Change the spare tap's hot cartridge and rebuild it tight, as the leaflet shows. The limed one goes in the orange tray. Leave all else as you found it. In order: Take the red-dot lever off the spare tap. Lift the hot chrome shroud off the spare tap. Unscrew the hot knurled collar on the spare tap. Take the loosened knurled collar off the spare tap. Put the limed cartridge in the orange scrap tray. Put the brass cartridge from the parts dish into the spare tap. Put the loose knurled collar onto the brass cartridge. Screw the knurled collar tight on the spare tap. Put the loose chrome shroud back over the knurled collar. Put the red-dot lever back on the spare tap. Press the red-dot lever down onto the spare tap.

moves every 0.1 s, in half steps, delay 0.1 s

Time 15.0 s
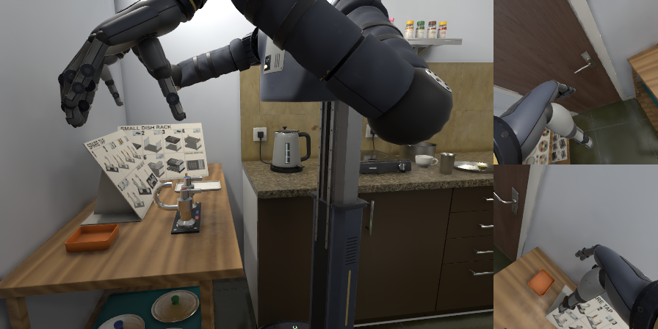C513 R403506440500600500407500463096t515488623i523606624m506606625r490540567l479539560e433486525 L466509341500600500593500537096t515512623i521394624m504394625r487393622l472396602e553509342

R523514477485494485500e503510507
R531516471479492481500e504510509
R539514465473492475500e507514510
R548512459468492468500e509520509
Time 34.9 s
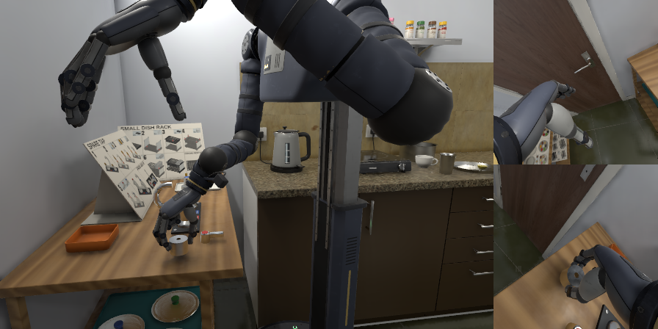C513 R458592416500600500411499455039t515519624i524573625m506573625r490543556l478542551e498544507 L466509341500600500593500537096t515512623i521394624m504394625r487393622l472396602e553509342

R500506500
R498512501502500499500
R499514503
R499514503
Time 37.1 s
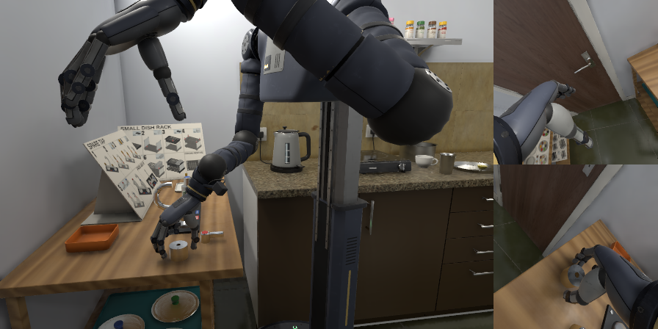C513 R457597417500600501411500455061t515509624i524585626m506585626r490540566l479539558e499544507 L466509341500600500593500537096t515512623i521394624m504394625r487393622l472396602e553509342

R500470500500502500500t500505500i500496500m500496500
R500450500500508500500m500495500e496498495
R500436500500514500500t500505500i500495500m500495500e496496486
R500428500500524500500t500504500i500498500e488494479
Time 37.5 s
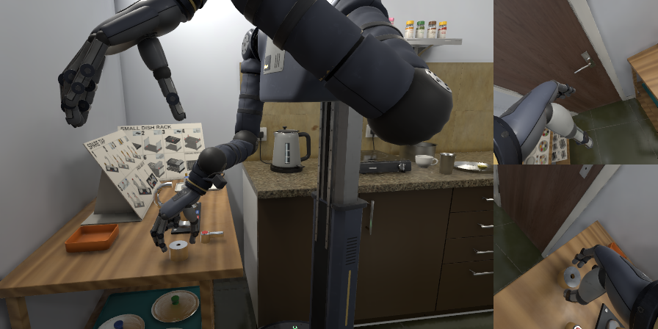C513 R457591417500600501409500458054t515512624i524582626m506581626r490540566l478539559e498544506 L466509341500600500593500537096t515512623i521394624m504394625r487393622l472396602e553509342

R501430502502534499500t501511499i499495500m500495499r500500498l500500498e474492472
R500434504502538499500t500502500i500498500m500498500r499500500l501500500e463488470
R498440510500538500500t500497500i500500499m500501500r500500501e461486476
R497450523500538500500i500502500r500500501l500500501e461488486
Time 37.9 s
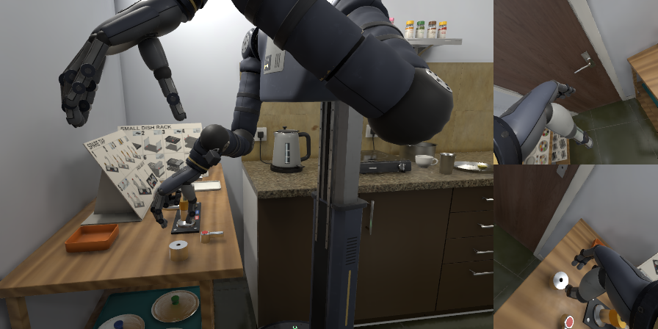C513 R457576417500600501402500478042t515520624i523577626m506576625r490540565l479539558e494543502 L466509341500600500593500537096t515512623i521394624m504394625r487393622l472396602e553509342

R496458541500538500500e479494496
R493470562502538499500e510506513
R492482580502540499500e524510529
R492492591502540499500
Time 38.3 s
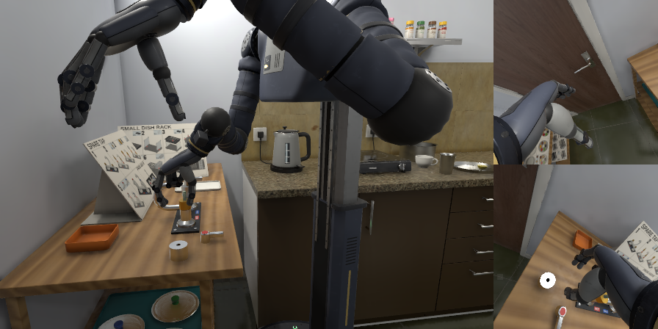C513 R456567425500600500400500506049t515515624i523579626m506579625r490540566l478539559e490542501 L466509341500600500593500537096t515512623i521394624m504394625r487393622l472396602e553509342

R490492596500540500500
R490494596500538500500
R489494594502538499500e551512532
R491498589503538501500e571512517
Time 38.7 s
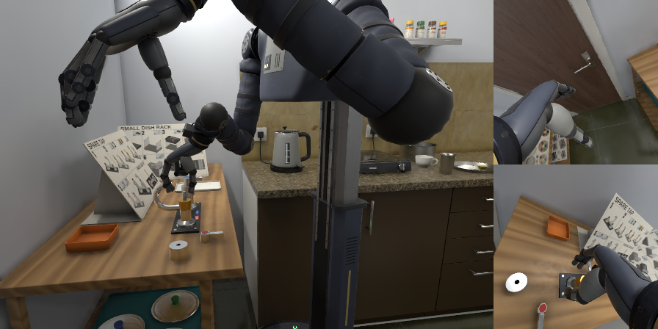C513 R454565445500600499406501534049t515515624i523579626m506579625r490540566l478539559e495544511 L466509341500600500593500537096t515512623i521394624m504394625r487393622l472396602e553508342

R493504579503538501500e568508510
R496514554503536501500e549504498
R496528530503536501500e537500484
R497542512500538500500e525500473
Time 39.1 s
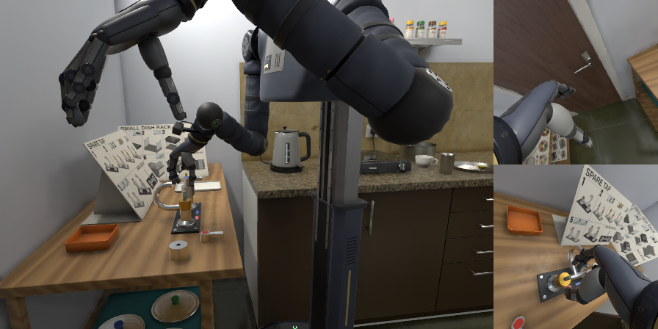C513 R453566461500600500419500558049t515515624i523579626m506579625r490540566l478539559e508546513 L466509341500600500593500537096t515512623i521394624m504394625r487393622l472396602e553509342

R497548503500538500500e515498474
R500552500500528500500e501500488
R502550499501516502500e491500504
R501544502e493502510
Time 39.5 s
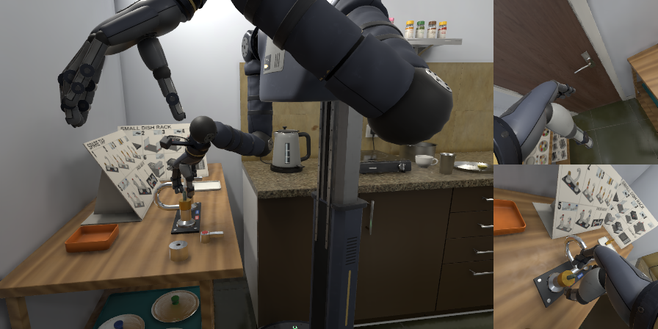C513 R452575462500600500436501577049t515515624i523579626m506579625r490540566l478539559e512545509 L466509341500600500593500537096t515512623i521394624m504394625r487393622l472396602e553508342

R499534503
R501520502
hold
hold
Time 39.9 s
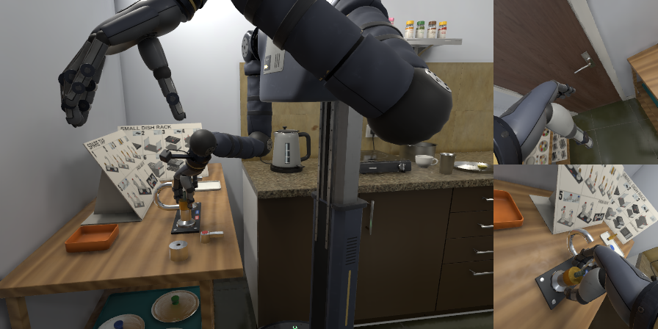C513 R452583463500600500438500579049t515515624i523579626m506579625r490540566l478539559e511546510 L466509341500600500593500537096t515512623i521394624m504394625r487393622l472396602e553509342

Rt500505500i500496500m500496500
Rt500506500i500495500m500495500
Ri500495500m500495500
Rt500504500i500494500m500495500
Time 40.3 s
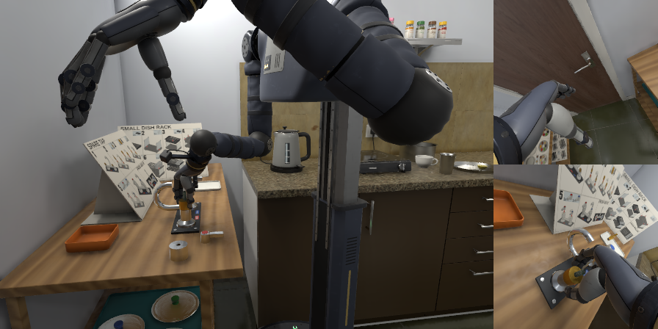C513 R452583462500600500438500578043t515518624i523576626m506576625r490540566l478539559e511546510 L466509341500600500593500537096t515512623i521394624m504394625r487393622l472396602e553509342

Rt500503500i500494500m500495500
Rt500503500i500494500m500495500
Rt500504500i500499500m500495500
Rt500501500m500500499
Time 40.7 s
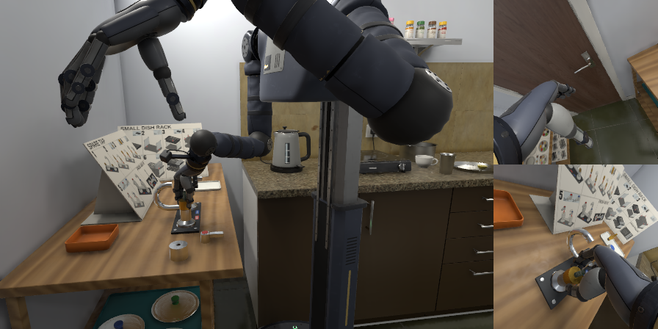C513 R452583463500600500438500578032t515522624i524570626m506569626r490540566l478539559e511546510 L466509341500600500593500537096t515512623i521394624m504394625r487393622l472396602e553509342

Rt501507498i500494498m500496498r500500499l501500499
Rt501515496i499489497m500492497r500500497l501500497
Rt501515497
Rr500500497l501500497
Rr500500497
Rr500500497l500500498
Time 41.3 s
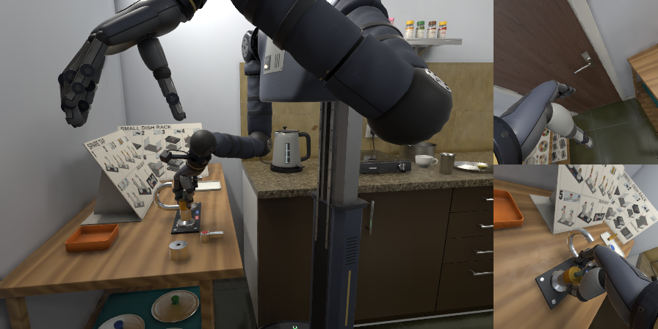C513 R452583463500600500438500578030t515524624i524569625m506569625r490540563l479539556e511546510 L466509341500600500593500537096t515512623i521394624m504394625r487393622l472396602e553509342

Rr500500497l500500498
R499500498500492500500
R499500498500454500500r500501497l500501498
R500498500500414500500t502516496i499490498m500492497e476498600
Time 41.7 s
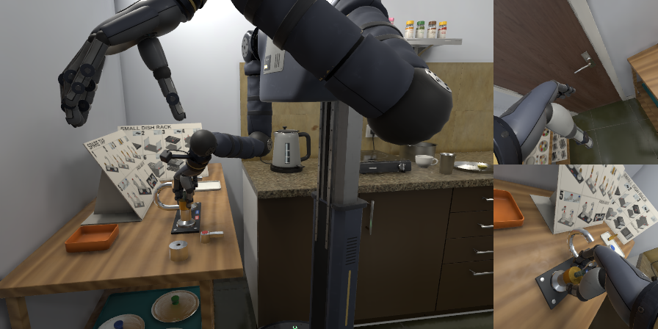C513 R452583463500600500436500577030t515524624i524569625m506569625r490540560l479539554e511546511 L466509341500600500593500537096t515512623i521394624m504394625r487393622l472396602e553509342

R500500500500392500500t502518495i499489498m500490497l500501498
R500500500500388500500r500501499
R499500498499388498500t502519495i498489497l500501499e439460630
R499500498499388498500t502520494r500501499
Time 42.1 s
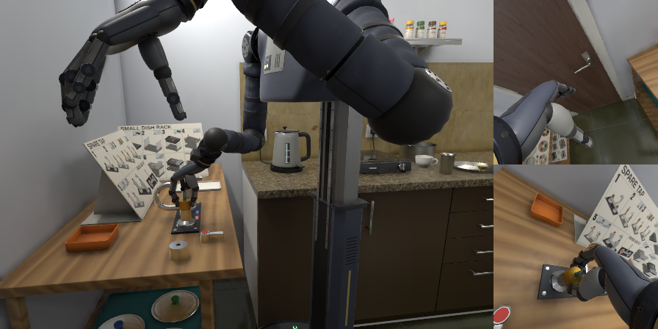C513 R452583463500600501401500517029t515524624i524568626m506568625r490541557l478541552e504543534 L466509341500600500593500537096t515512623i521394624m504394625r487393622l472396602e553509342

R501500497497388499500t502521494i498488497m500490497r499501499e411432611
R502500499497390499500r499501499
R502500499497390499500m500490496r500501499
R502500499499390498500
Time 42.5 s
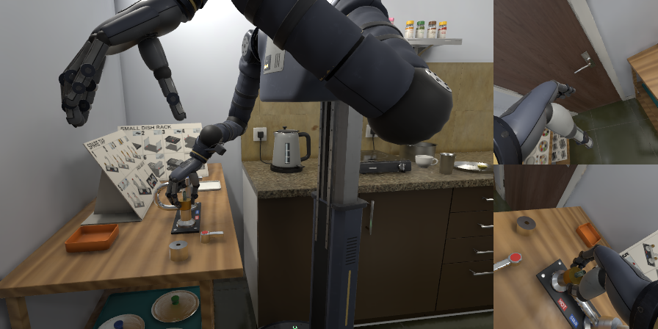C513 R452583462500600501421500439029t515524624i523568626m506568625r490542556l478541551e486530557 L466509341500600500593500537096t515512623i521394624m504394625r487393622l472396602e553509342

R502500499499398498500
R502500499499406498500
R502500499499412498500
R502500499499418498500e419440470
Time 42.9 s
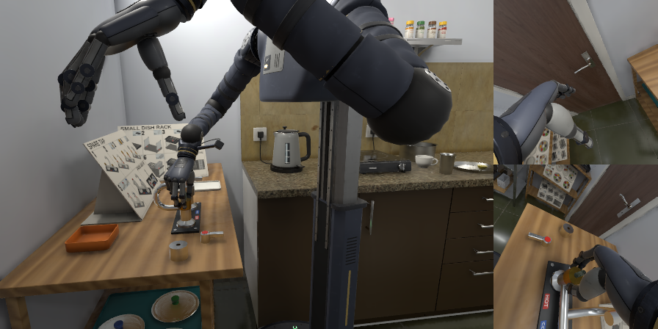C513 R452583462499600501484501401029t515524624i523568626m506568625r490543556l478541551e465513562 L466509341500600500593500537096t515512623i521394624m504394625r487393622l472396602e553509342

R500500500499420498500
R500500500501414497500
R500500500501408497500
R502500499499400498500
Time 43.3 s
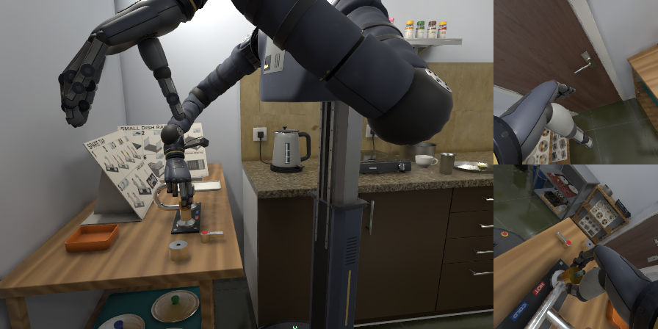C513 R452583462499600501543501410029t516524624i524568626m506568625r490543556l478541551e451504555 L466509341500600500593500537096t515512623i521394624m504394625r487393622l472396602e553509342

R502500499499394498500
R502500499501388497500
R502500499502386499500e466500399
R502500499500386500500
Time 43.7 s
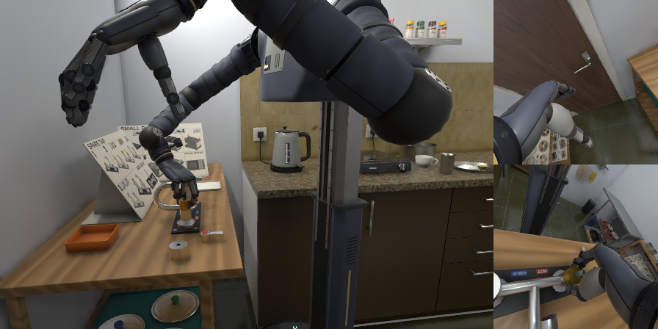C513 R452583462500600500593500464029t516524624i524568626m506568625r490543556l478541551e444505538 L466509341500600500593500537096t515512623i521394624m504394625r487393622l472396602e553509342

R500500500500386500500
R502500499503388501500e482484405
R502500499503388501500e484474409
R500500500503408501500t500512497i499493498m500495498
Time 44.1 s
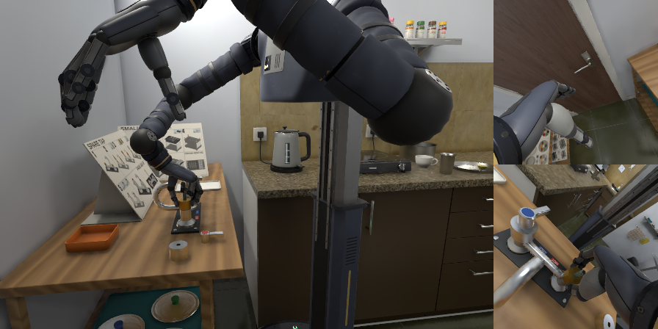C513 R452583462500600499590500544029t516524624i524568626m506568625r490543556l478541551e439503519 L466509341500600500593500537096t515512623i521394624m504394625r487393622l472396602e553509342

R500500500502450499500t500501500i500499500m500499500
Rt500499500i500501500m500501500
R500500500500498500500t500498500i500502500m500502500
Rt500497500i500503500m500504500
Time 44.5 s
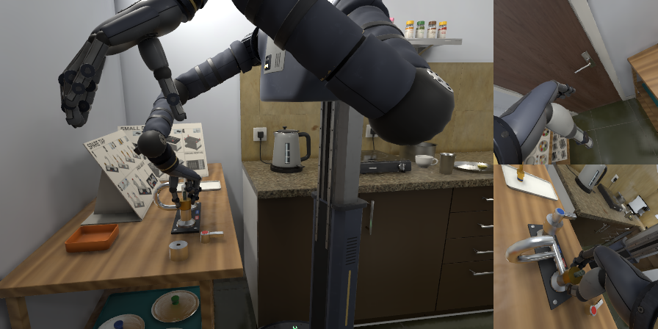C513 R452582462501600500564500577032t516522624i524570626m506569625r490543556l478541551e438500510 L466509341500600500593500537096t515512623i521394624m504394625r487393622l472396602e553508342

Rt500496500i500506500m500504500r500499502l500499501
Rt499497500i500504500m500504500r500499504l500499503
Rt499499500m500502500
Rr500499506l501499505
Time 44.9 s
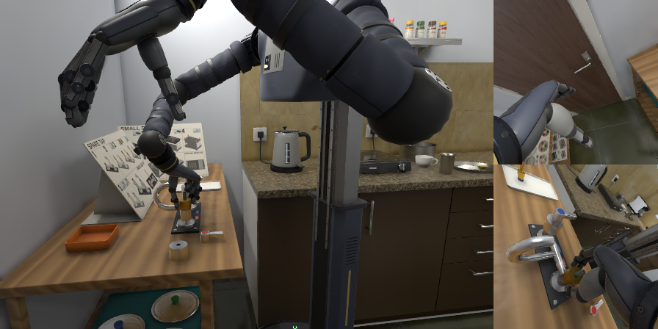C513 R452583462500600500564500577041t516519624i524575626m506574625r490542558l478541552e438500510 L466509341500600500593500537096t515512623i521394624m504394625r487393622l472396602e553508342

hold
Rr500500503l500500503
Rr500500502l500500502
Rr500500502l500500502
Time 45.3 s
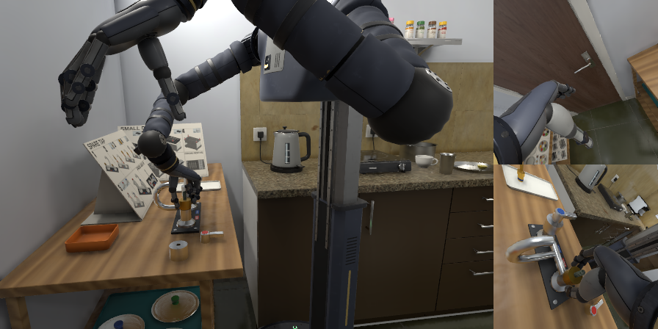C513 R452583462500600500564500577041t515519624i524575626m506575625r490541564l478540558e438500510 L466509341500600500593500537096t515512623i521394624m504394625r487393622l472396602e553508342

R500500500500520500500
R500500500500564500500
R499500503500598500500
R499500503500610500500e508508582
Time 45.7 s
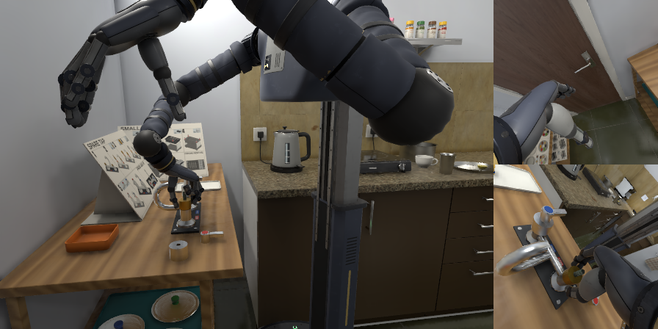C513 R452583462500600500584500554041t515519624i524575626m506575625r490541565l478540559e439502514 L466509341500600500593500537096t515512623i521394624m504394625r487393622l472396602e553508342

R499500503500612500500
R500500500500612500500
R502500499498612501500
R502498499498612501500e531496600
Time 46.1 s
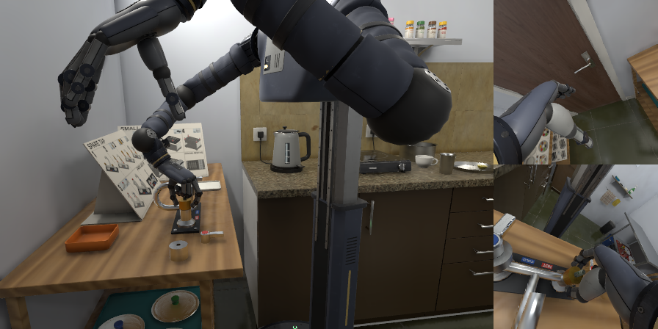C513 R452583462500600501597500476041t515519624i524575626m506575625r490541565l478540559e441504532 L466509341500600500593500537096t515512623i521394624m504394625r487393622l472396602e553509342

R501498502498610501500
R501498502498604501500
R503500501498598501500e547508571
R502500499498590501500e554522559
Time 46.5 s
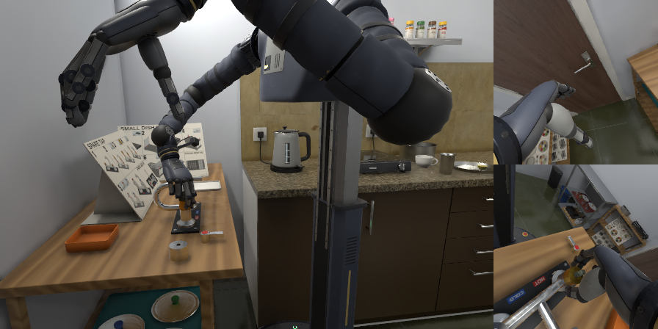C513 R452583463500600501552501415041t515519624i524575626m506575625r490541565l478540559e448503550 L466509341500600500593500537096t515512623i521394624m504394625r487393622l472396602e553509342

R502500499498584501500
R502498499498582501500
R504498498498582501500
R502500499498584501500
